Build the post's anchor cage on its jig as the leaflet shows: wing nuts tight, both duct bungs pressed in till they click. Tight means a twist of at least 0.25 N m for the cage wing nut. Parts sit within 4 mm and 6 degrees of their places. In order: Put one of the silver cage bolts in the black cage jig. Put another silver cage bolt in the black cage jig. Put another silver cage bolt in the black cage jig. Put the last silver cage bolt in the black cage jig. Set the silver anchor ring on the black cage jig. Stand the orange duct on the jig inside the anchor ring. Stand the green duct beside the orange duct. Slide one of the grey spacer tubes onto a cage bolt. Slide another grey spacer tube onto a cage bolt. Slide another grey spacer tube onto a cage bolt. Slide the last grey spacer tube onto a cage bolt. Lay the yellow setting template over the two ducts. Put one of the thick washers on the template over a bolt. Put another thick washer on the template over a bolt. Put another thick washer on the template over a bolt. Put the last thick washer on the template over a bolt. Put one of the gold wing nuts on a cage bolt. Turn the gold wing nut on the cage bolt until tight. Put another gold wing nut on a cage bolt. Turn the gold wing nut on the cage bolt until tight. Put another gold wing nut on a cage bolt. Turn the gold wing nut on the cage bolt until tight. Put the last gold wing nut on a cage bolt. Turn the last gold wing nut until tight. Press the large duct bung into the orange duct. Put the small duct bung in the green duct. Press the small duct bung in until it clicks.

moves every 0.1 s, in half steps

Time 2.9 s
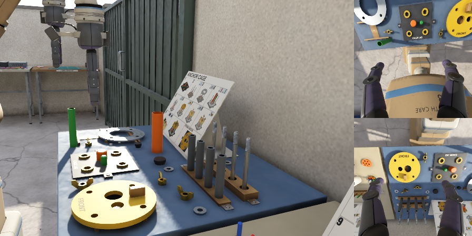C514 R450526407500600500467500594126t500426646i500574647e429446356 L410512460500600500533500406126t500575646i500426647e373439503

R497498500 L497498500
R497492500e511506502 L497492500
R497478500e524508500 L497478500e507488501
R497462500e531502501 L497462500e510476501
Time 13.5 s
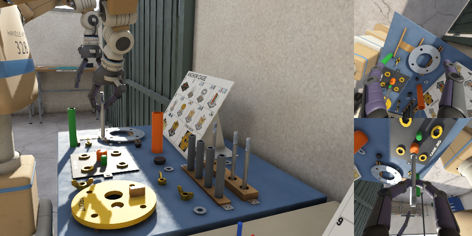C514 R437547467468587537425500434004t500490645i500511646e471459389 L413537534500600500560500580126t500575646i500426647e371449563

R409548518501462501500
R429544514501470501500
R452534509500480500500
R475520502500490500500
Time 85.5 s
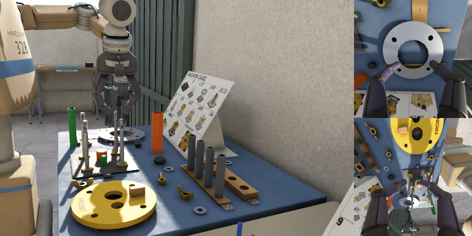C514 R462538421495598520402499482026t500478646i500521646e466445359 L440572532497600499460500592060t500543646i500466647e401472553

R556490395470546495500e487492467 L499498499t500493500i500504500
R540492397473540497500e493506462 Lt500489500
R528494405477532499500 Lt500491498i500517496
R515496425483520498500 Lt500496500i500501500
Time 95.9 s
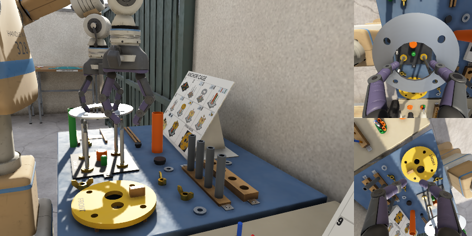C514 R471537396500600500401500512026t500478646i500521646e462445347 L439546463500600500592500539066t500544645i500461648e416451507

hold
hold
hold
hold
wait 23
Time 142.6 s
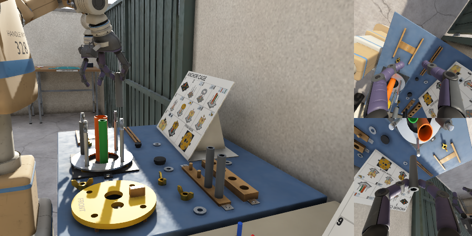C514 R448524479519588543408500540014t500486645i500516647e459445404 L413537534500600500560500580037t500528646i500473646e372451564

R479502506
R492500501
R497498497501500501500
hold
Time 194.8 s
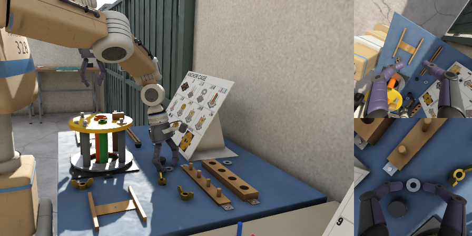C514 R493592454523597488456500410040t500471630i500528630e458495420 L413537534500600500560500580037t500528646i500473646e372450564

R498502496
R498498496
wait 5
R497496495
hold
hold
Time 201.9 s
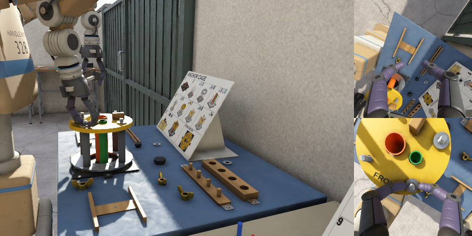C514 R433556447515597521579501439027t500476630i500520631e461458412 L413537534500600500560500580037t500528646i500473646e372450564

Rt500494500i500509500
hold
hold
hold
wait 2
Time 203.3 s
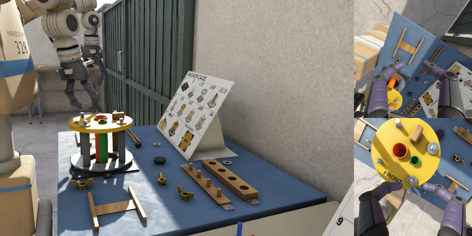C514 R433545447515597521579501439040t500471630i500528631e460449407 L413537534500600500560500580037t500528646i500473646e372451564

R497498497 B500500501
B500498509
R498498496 B501495523
B502492539
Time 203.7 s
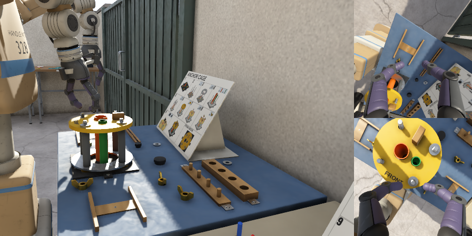C514 R433545448514597521581501442040t500471630i500528631e461449409 L410537534500600500558500582037t500528646i500473646e368450563

B503489553
B504487563
B504486568
B504486568
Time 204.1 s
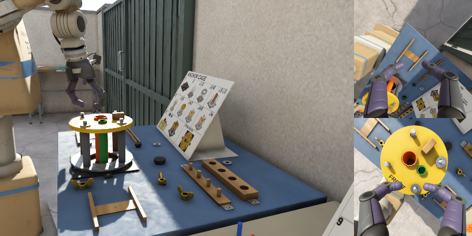C514 R434545454510597524590501457040t500471630i500528631e468449421 L396537535500600500542500591037t500528646i500473646e349450556

B504486565
B503488558
B502490546
B502493531
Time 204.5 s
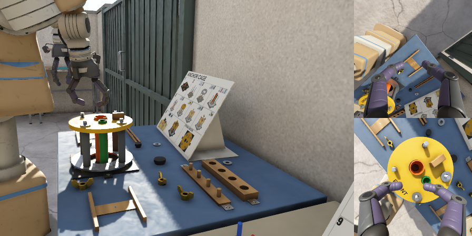C514 R433545460506597525596501473040t500471630i500528631e472449433 L382537534500600500526500596037t500528646i500473646e332451547

B501497514
hold
hold
hold
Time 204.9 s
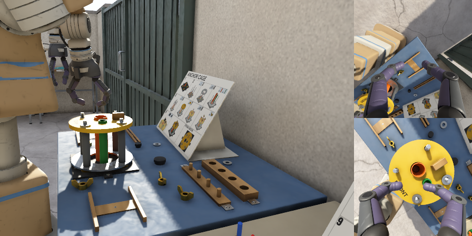C514 R432545461505597525597501475040t500471630i500528631e472449435 L379537534500600500524500597037t500528646i500473646e330451545

hold
hold
R521492494497512500500
R545488494496528502500
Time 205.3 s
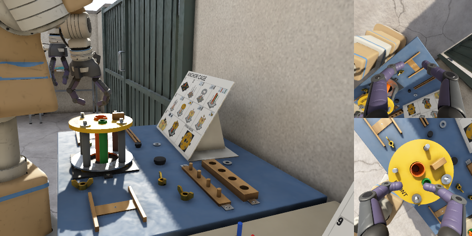C514 R434545461506597524596501472040t500471630i500528631e473449434 L380537534500600500524500597037t500528646i500473646e330450545

R575494494493550505500
R597504493489568506500
R607510493488578508500
R607514493488584511500
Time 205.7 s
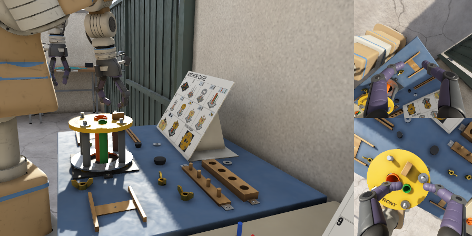C514 R453545460510599513574502433040t500471630i500528631e485451425 L380537534500600500524500597037t500528646i500473646e330450545

R600516492489586512500
R594516493492586512500
R593516494495586514500e537526458
R592518493498588514500
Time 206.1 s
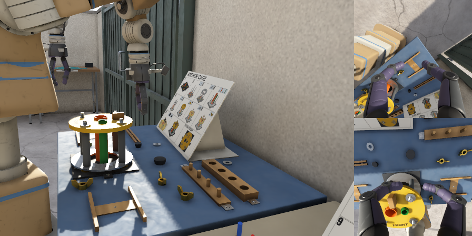C514 R474549459504600501519501402040t500471630i500528631e495457416 L380537534500600500524500597037t500528646i500473646e330450545

R590518494501588514500
R588520495502588515500
R588520495507588514500
R585520495509586514500
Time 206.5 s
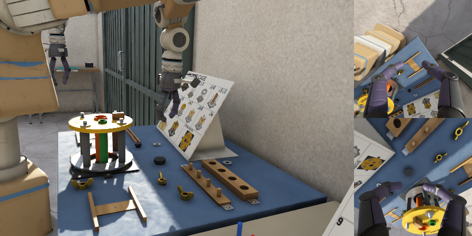C514 R493554459493600504455500411040t500471630i500528631e502465406 L380537534500600500524500597037t500528646i500473646e330450545

R583522496511588512500
R581522496513586509500
R584524499515586508500
R585528500514586505500
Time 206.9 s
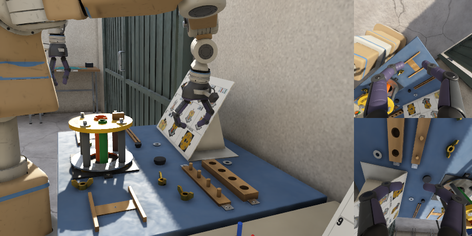C514 R511559459491598518410500456040t500471630i500528631e506473396 L380537533500600500524500597037t500528646i500473646e330450545

R585532503517588502500
R585536506517586499500e505536483
R587542513518586497500
R584550523518584495500
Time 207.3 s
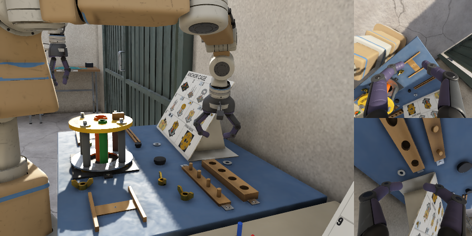C514 R530568461505595530402500519040t500471630i500528631e507482392 L380537533500600500524500597037t500528646i500473646e330451545

R564556533514574493500
R541554541511560494500
R517544539508542494500
R500530530505526494500
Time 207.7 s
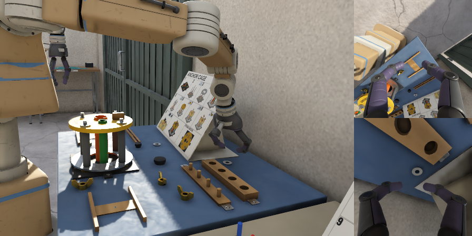C514 R542580468523592531420499561040t500471630i500528631e505492400 L380537533500600500524500597037t500528646i500473646e330451545

R494514519502514494500
R495504509
hold
hold
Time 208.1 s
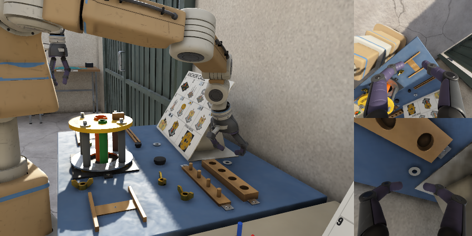C514 R541582471527591530425500566040t500471630i500528631e504494403 L380537533500600500524500597037t500528646i500473646e330451545

hold
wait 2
R496494499
hold
hold
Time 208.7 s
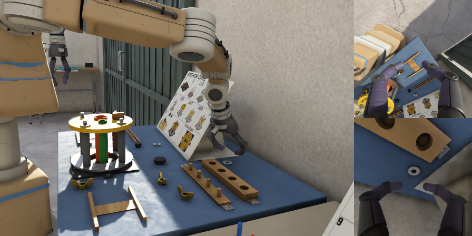C514 R541582471527591530424500565040t500471630i500528631e504494403 L380537533500600500524500597037t500528646i500473646e330451545

hold
R496514502501500501500
R495528503
R494534500
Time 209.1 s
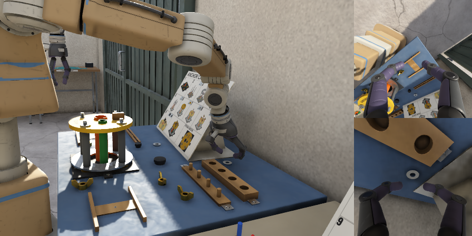C514 R541586472526591531424500565040t500471630i500528631e503496404 L380537533500600500524500597037t500528646i500473646e330451545

R496534499
R499526499
R500516497
R497506497
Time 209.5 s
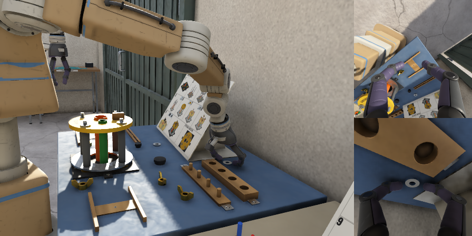C514 R541592471526591531424500565040t500471630i500528631e501500406 L380537533500600500524500597037t500528646i500473646e330451545

R497502497
hold
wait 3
Rt500506500i500495500
hold
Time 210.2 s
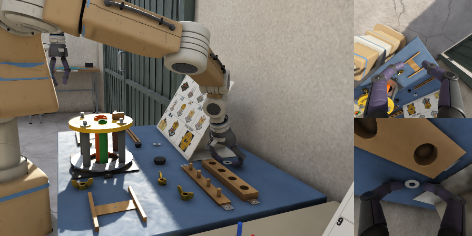C514 R541592471526591531424500565035t500474630i500526630e501500406 L380537533500600500524500597037t500528646i500473646e330451545

hold
Rt500502500i500495500
Ri500495500
Rt500502500
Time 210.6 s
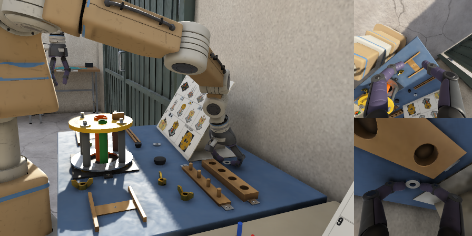C514 R541592471526591531424500565026t500478630i500520630e501500406 L380537533500600500524500597037t500528646i500473646e330451545

Rt500503500i500495500
Rt500501500i500500501
Rt500500499i500498499
Rt500501498i500495497
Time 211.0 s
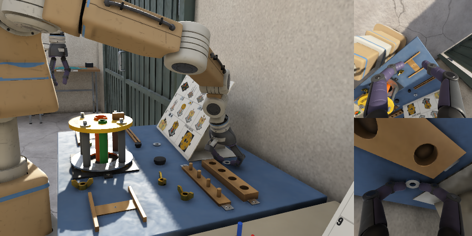C514 R541592471526591531424500565024t500478630i500519630e501500406 L380537533500600500524500597037t500528646i500473646e330451545

hold
Rt500503499
Rt500504499i500495499
Rt500503500i500497500
R499492499t500502500
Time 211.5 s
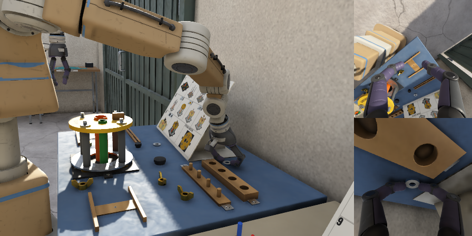C514 R541592471526591531424500565023t500478629i500518630e501500406 L380537533500600500524500597037t500528646i500473646e330451545

R499484499
R499476499
R497474497t500503499i500497499
R498474496
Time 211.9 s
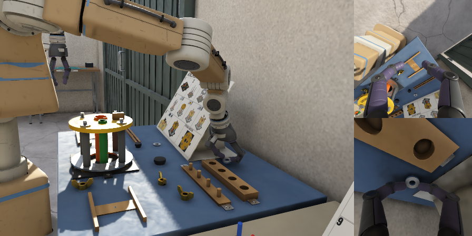C514 R540588472526591531424500565022t500479630i500517630e502498405 L380537533500600500524500597037t500528646i500473646e330451545

R500474497i500496499
R500474494
R501472487500496500500i500496498
R498462475500490500500
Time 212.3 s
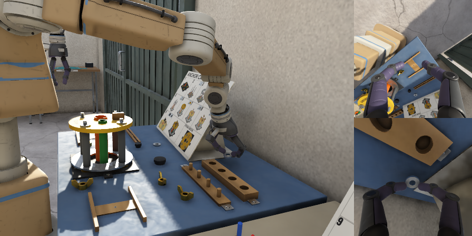C514 R541583470526591531424500565021t500479630i500518631e504495402 L380537533500600500524500597037t500528646i500473646e330451545

R495444458500482500500e520460451
R480432450500476500500e519450434
R457426452500470500500t500503499i500495498
R432424462499464501500t500504498i500494497
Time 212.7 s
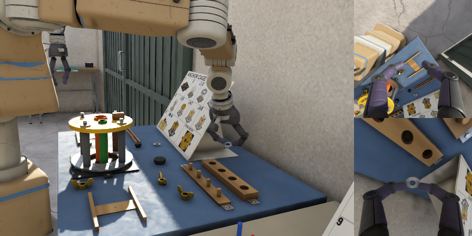C514 R537570461521591535414500551021t500479630i500517631e508486387 L380537533500600500524500597037t500528646i500473646e330450545

R412428473499458501500t500505498i500493497
R398438485499452501500i500492496
R389446493499448501500t500506498i500491496
R382450500499446501500
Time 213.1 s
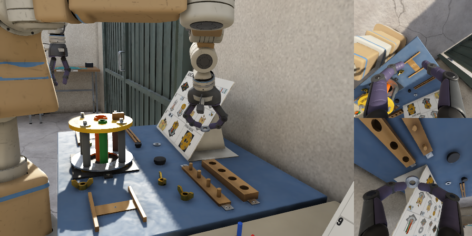C514 R516557458508591540402500519021t500479630i500517631e508479377 L380537533500600500524500597037t500528646i500473646e330451545

R383456506499446501500
R380462509500444503500t500506497
R379464513500442503500e499476531
R379468516499442501500
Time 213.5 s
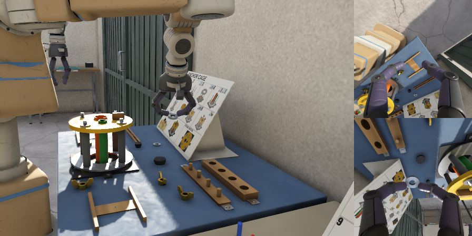C514 R491549459492591540402500480021t500479631i500517631e508475380 L380537533500600500524500597037t500528646i500473646e330450545

R378472517499442501500
R375474518499442501500
R375476518499444501500
R375478520501446501500
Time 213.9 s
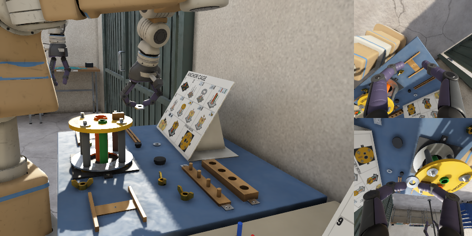C514 R465544463477592533419500442021t500479631i500517631e506471393 L380537533500600500524500597037t500528646i500473646e330450545

R377482522501450501500e473480591
R377488522499452501500
R377492522499454501500t500505497i500492496
R386500520501462501500i500493497
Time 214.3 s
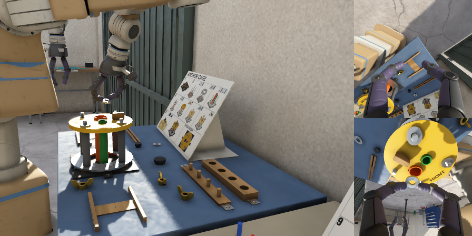C514 R438541468467592522445500417021t500479631i500517631e498467414 L380537533500600500524500597037t500528646i500473646e330451545

R403512516501470501500t500503498i500496498
R427520510501476501500
R458524505501484501500
R480522501501492501500
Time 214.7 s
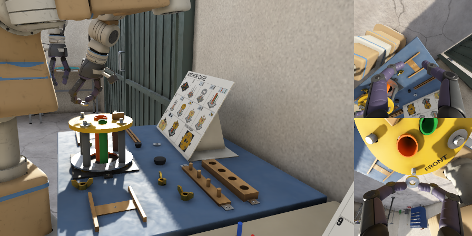C514 R422546471463592516461500408021t500480630i500518631e490470428 L379537534500600500524500597037t500528646i500473646e330450545

R493512499
hold
R500498497500500500500
hold
hold
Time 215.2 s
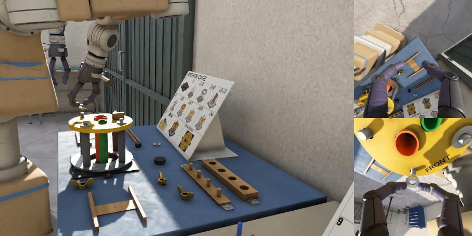C514 R421547471462591515462500408021t500480630i500518631e490471429 L380537534500600500524500597037t500528646i500473646e330451545

hold
hold
R501498496
R502498494
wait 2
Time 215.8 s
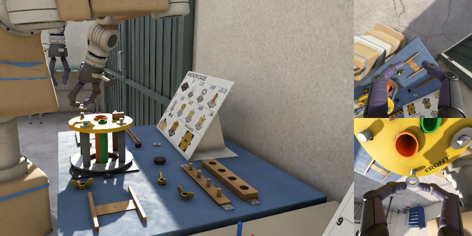C514 R421548471462591515462500408021t500480630i500518631e490472429 L380537534500600500524500597037t500528646i500473646e330451545

hold
R499512499495500488500
R497524497491500476500
R494526498493500483500
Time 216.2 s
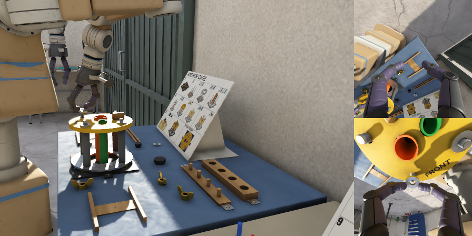C514 R421551471472595512462500407021t500480630i500518631e485470433 L380537534500600500524500597037t500528646i500473646e330451545

R497522497498500493500
R501522496
R501520496
hold
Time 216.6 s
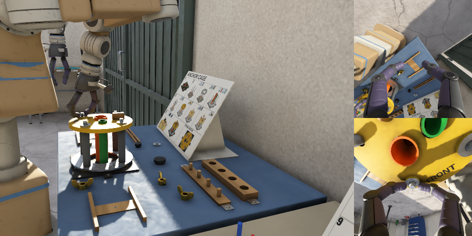C514 R421556470473596511462500408021t500480630i500518631e483473436 L380537533500600500524500597037t500528646i500473646e330450545

hold
R500498497
hold
Rt500502499i500497499
Rt500501500i500499500
Rt500499500i500501500
Rt500496500i500503500
